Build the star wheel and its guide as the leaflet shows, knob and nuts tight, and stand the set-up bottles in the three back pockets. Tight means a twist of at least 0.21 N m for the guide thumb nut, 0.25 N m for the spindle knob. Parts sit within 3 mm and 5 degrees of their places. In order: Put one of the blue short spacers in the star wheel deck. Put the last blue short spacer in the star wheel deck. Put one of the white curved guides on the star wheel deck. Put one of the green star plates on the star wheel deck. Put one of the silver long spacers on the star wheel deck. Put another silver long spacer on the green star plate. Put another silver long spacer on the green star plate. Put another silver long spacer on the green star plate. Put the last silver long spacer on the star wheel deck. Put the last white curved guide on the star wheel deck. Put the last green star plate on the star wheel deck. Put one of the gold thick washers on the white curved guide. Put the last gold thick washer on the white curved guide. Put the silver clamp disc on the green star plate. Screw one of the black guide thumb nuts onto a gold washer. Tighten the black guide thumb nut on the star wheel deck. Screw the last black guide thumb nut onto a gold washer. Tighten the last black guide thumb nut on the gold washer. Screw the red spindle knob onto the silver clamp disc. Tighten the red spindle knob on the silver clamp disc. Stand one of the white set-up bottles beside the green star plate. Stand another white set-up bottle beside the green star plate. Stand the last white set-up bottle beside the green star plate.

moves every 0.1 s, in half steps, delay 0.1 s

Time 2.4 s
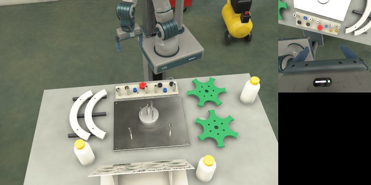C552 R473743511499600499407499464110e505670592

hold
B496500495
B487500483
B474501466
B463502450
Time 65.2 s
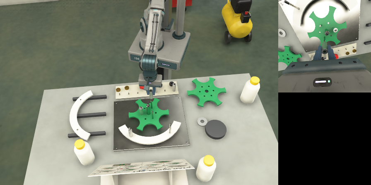C552 R498777458500600500401500513019e513677535

hold
hold
hold
hold
R500518503
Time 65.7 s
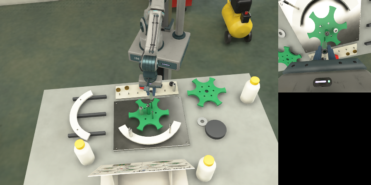C552 R498778458500600500401500513019e513677534

R500536503
R500536500
R500526500
R499528501
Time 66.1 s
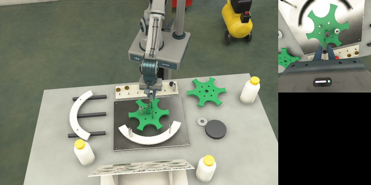C552 R498784458500600500401500513019e513679532

R499536501
R500552500
R500564500
R500556500
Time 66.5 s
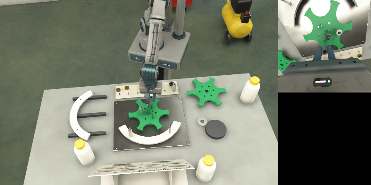C552 R498795458500600500401500513019e513683526

R500538500
R500522500
R500514500
hold
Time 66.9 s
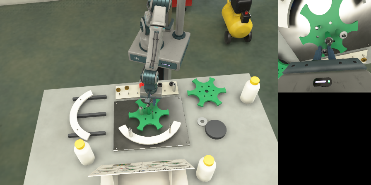C552 R498801458500600500401500513019e513685523

hold
R500500500
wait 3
R500500500500500500514
R500500500500500500511
hold
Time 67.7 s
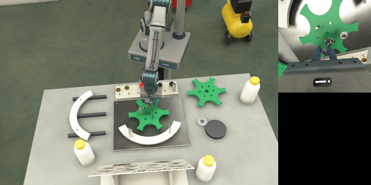C552 R498801458500600500401500513033e513685523

hold
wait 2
R500476500
R499450501
R500436503
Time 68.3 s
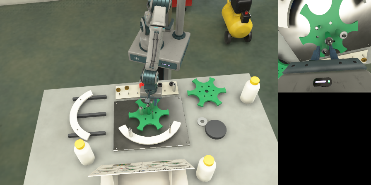C552 R498798458500600500401500513030e513683526

R500440508500498500504
R506466534500494500500
R514494563500492500500
R520514583500490500500
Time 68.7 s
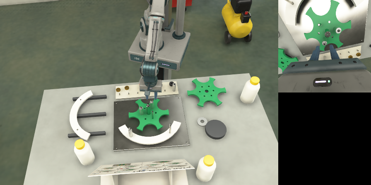C552 R499789463500600499401500511034e512677535

R518526590500488500500
R518532593501488501500
R518534590501490501500
R517530575500492500500
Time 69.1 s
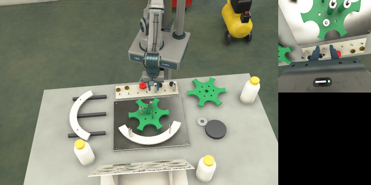C552 R503793480500600499400500503034e511673543

R512526556500494500500
R506520534501496499500
R503512514
R500506506
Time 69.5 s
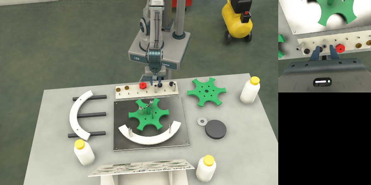C552 R505799492500600499400500498034e511671547

hold
hold
hold
hold
R500522500
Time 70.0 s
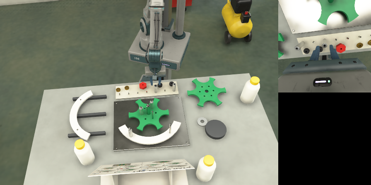C552 R506800493500600500400500498034e511671547

R500542500
R500544497
R499534499
R499522501
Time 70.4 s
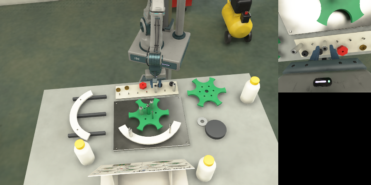C552 R506806492500600500400500498034e512674541

R500514500
R500506500
hold
hold
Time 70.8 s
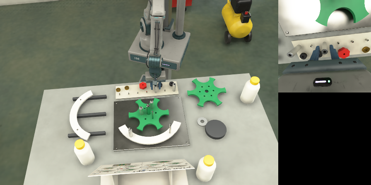C552 R505810493500600500400500498034e512675537

R500500500500500500466
hold
hold
hold
